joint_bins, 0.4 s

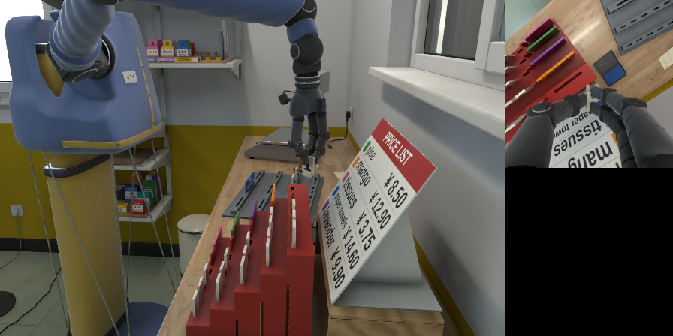R joints 119 45 -122 92 -74 20 75, 835 -379 290, 4 7 -100, 50 86 8, 0, tips 0 -13 176, 15 10 177, -15 9 178. Torso joints 833. Base. Camera 950 -1421 586, -23 92 -30, 97 24 -1

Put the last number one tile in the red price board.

129 137 133 124 118 123 171 0 128 128 128 128 128 128 128 128 128 128 128 128 128
